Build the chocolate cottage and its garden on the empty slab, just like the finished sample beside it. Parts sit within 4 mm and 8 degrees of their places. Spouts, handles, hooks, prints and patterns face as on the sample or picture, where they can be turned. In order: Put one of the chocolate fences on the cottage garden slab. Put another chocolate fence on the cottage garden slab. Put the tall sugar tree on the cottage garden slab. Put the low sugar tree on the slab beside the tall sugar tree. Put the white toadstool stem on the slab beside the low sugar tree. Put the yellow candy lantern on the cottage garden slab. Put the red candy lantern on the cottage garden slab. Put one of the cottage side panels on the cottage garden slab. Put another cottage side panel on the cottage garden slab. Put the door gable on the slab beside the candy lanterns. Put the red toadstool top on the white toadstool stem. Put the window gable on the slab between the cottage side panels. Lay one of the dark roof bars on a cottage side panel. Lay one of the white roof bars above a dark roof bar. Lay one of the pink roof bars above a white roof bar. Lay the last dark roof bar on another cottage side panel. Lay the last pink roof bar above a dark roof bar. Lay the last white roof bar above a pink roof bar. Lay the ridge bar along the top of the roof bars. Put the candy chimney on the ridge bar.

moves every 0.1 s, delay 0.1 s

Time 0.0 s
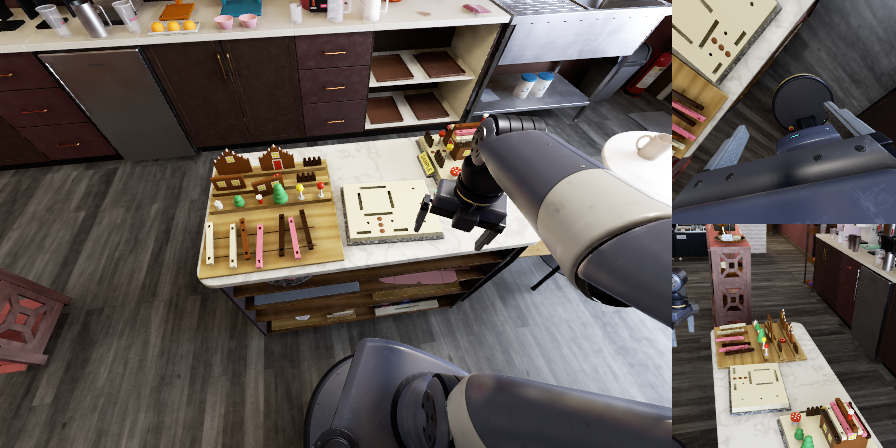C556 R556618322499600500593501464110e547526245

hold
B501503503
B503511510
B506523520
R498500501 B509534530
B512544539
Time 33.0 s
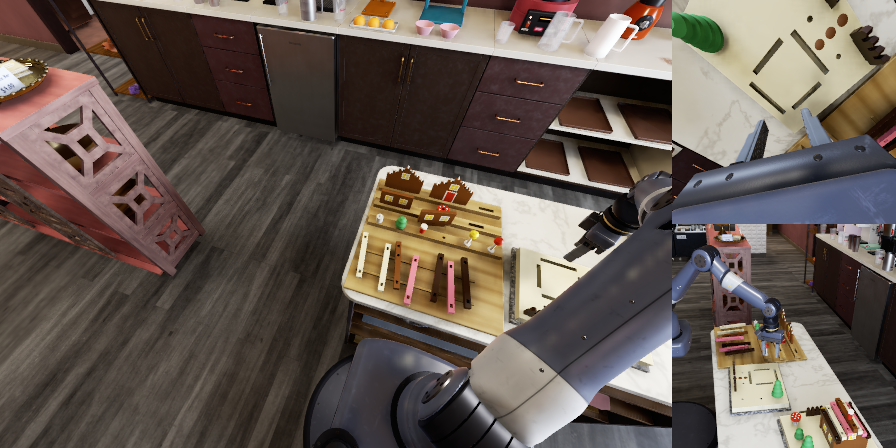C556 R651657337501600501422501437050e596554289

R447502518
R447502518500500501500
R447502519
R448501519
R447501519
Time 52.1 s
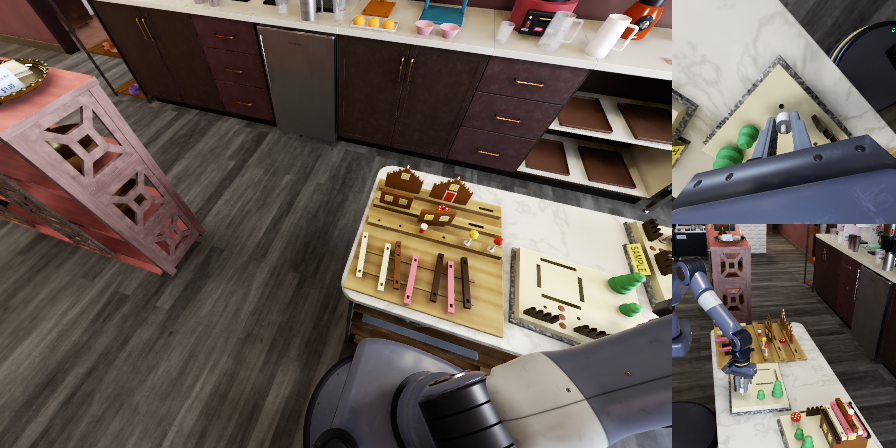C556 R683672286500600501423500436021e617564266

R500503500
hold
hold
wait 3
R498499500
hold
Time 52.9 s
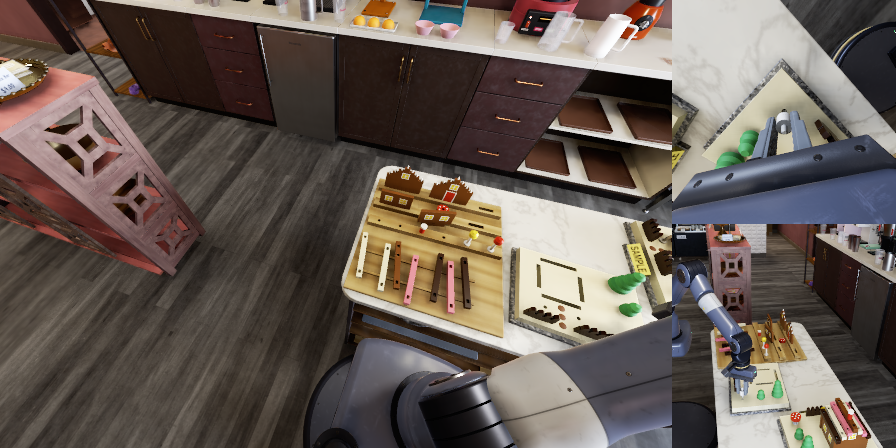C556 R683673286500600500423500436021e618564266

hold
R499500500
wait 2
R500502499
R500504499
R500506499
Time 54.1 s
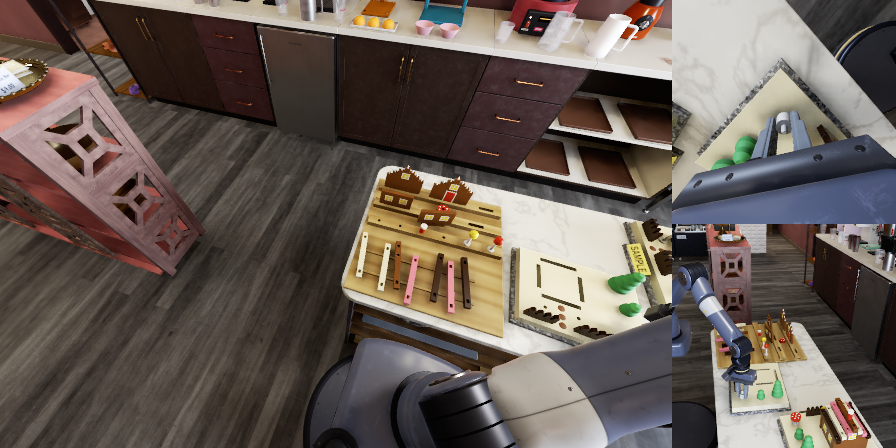C556 R683678286500600500423500436021e620567267

R499502500
hold
hold
R500500499500501500512
hold
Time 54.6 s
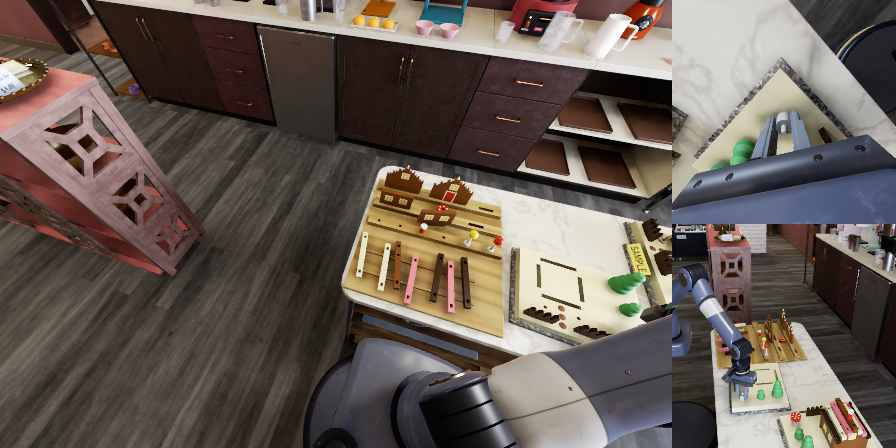C556 R683679286500600500423500436026e620568267

hold
R499499500
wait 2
R499492500
R498483501
R492473506
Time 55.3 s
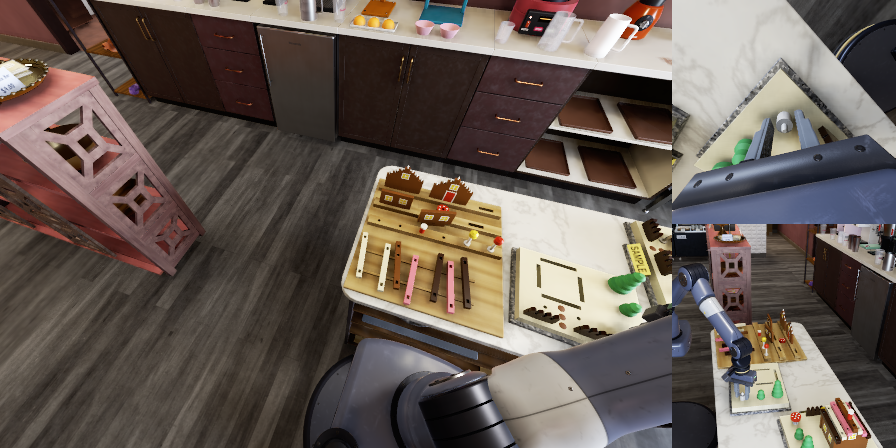C556 R683676286500600500423500437033e619566267

R483468513500500500509
R471474524
R462484533
R458491536
R457493536
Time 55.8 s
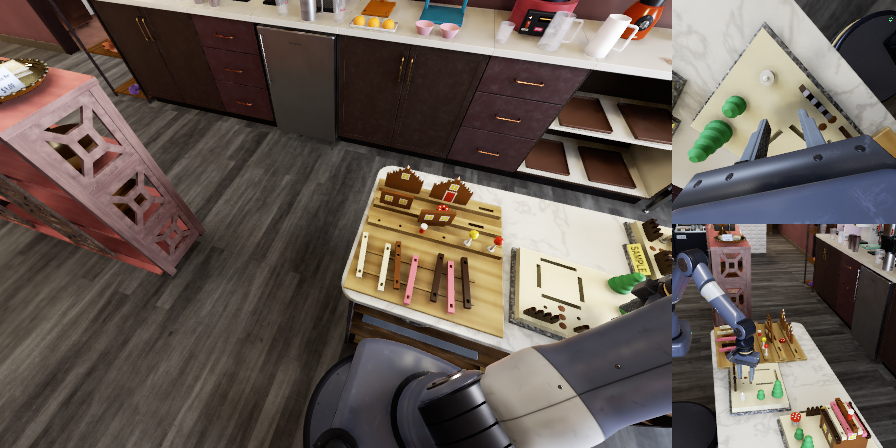C556 R667665300500600500423500437042e607554272

R458494535
R456494537
R457494536
R458494536
R457494536
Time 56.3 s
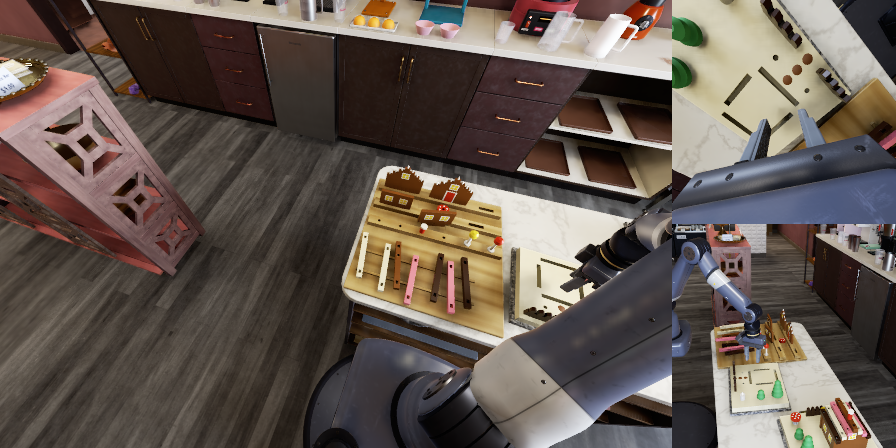C556 R644662320500600500422500437042e594548281

R457495536
R458494536501499500500
R459495536
R458495536
R458496536
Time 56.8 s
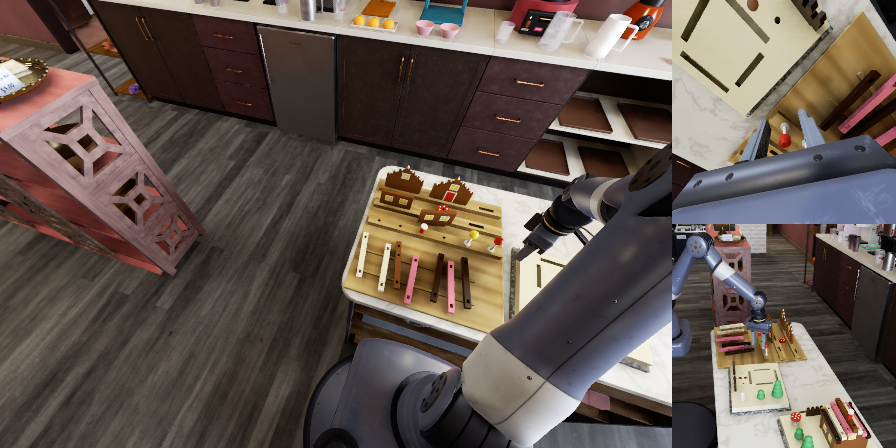C556 R621659340500600500423501436042e582546289

R459498535
R462501532
R471505524
R481507516
R491506508
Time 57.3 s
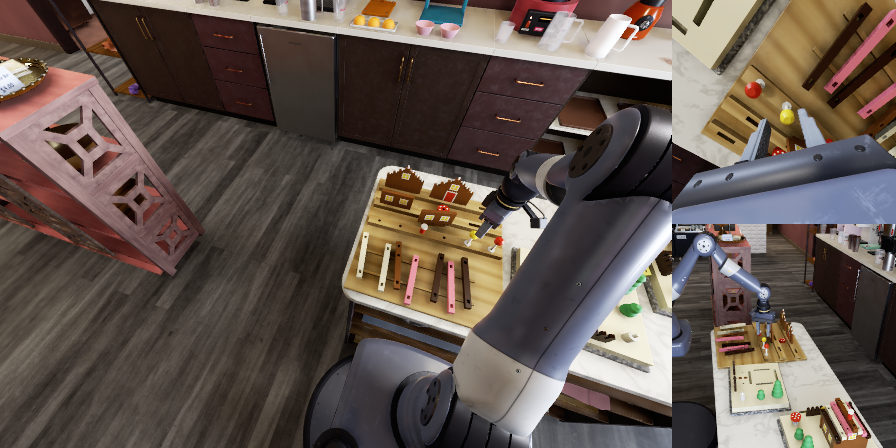C556 R603661355500600500423500436042e574548298

R497504502
hold
R500500499
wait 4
R501499498
hold
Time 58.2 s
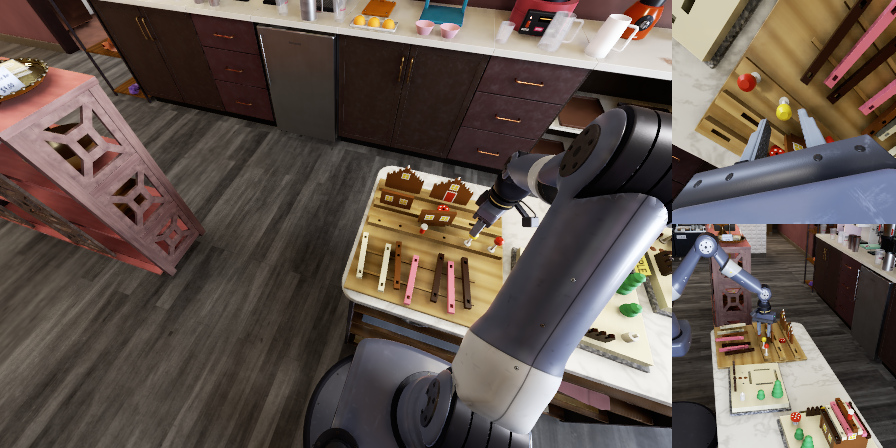C556 R603662356500600501423500436042e574549298

hold
hold
R500507499
R500515499
R500522499
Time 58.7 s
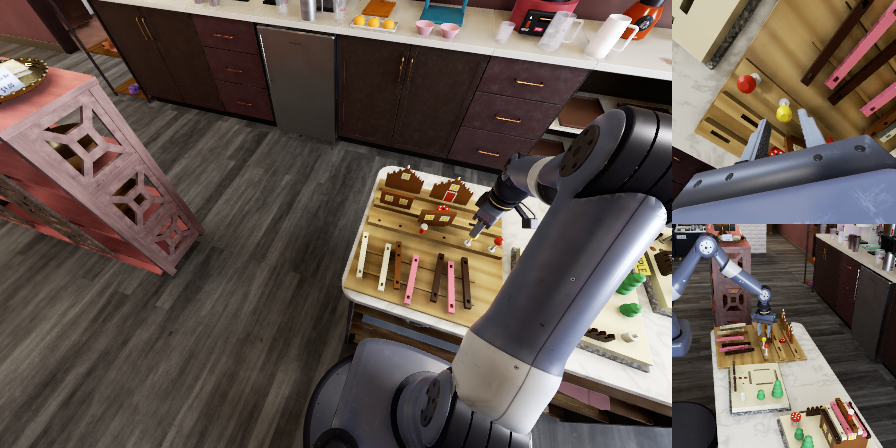C556 R603666356500600501423500436042e575550300

R500522499500500500478
R500515499
R500505499
hold
R499500499
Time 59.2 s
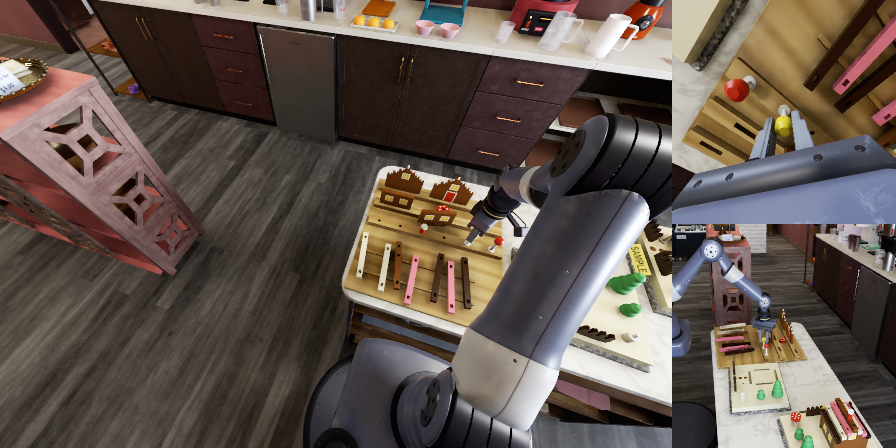C556 R603672356500600500423500436023e576553303

hold
hold
R500500499
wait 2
R500490499
R501479498
R504467495
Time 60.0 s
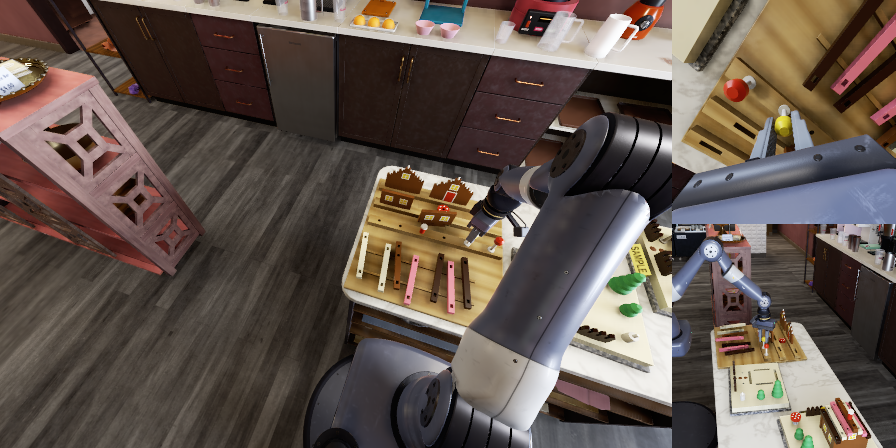C556 R603669356500600501423500436023e575551301

R510461490500501500500
R521465479500503500500
R531475468500504500500
R536487462499505500500
R539496460499506500500
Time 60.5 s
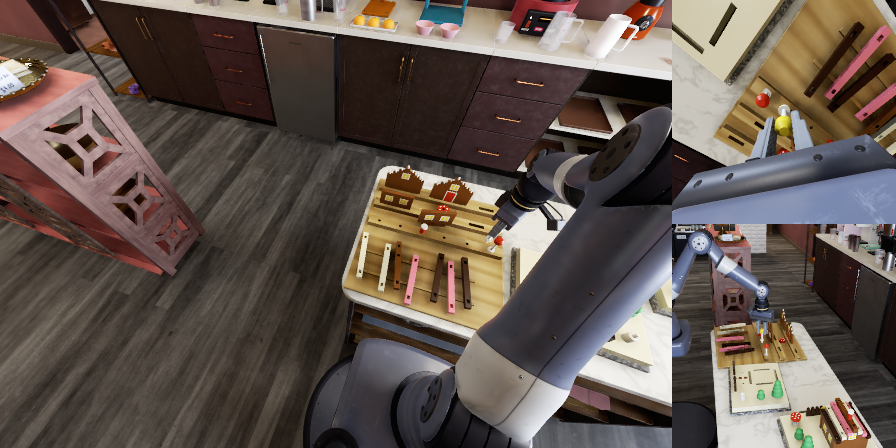C556 R613653345500600501420500440023e577543288

R540502459500506500500
R539505459500505500500
R539506460500505500500
R539507460499506499500
R538507460499506499500
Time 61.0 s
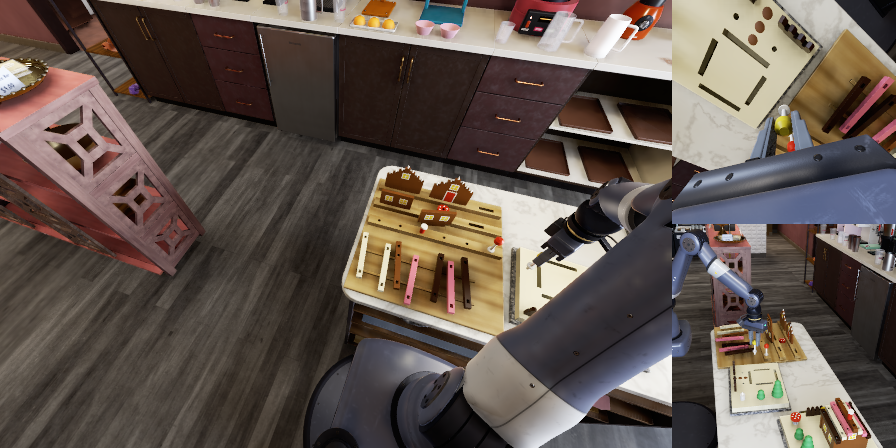C556 R635655324499600501414500448023e588543279

R538508460500505500500
R538509461500505500500
R536511463500505499500
R529512470500503499500
R521513478500502500500
